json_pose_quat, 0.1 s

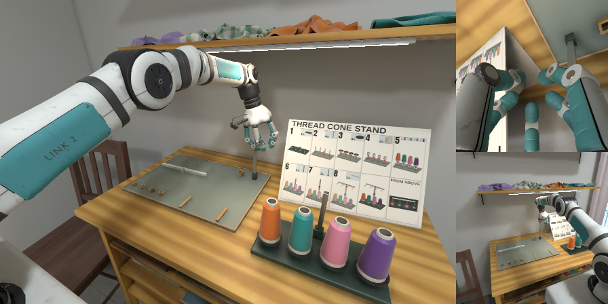R 806 -134 182, 7 -29 -95, 99 9 4, 35, tips 0 -26 147, 24 -8 147, 15 20 146, -15 21 147, -24 -8 147. Base. Camera 106 -348 490, 80 42 -42, 45 -89 -3
{"arm": {"position": [0.806, -0.134, 0.182], "rotation": [0.124, 0.667, 0.729, -0.086], "gripper": 0.035, "thumb": [0.000, -0.026, 0.147], "index": [0.024, -0.008, 0.147], "middle": [0.015, 0.020, 0.146], "ring": [-0.015, 0.021, 0.147], "little": [-0.024, -0.008, 0.147]}, "base": [0.000, 0.000, 0.000]}

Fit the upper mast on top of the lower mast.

{"arm": {"position": [0.826, -0.098, 0.189], "rotation": [0.124, 0.640, 0.755, -0.067], "index": [0.025, -0.008, 0.147], "ring": [-0.015, 0.022, 0.147]}}
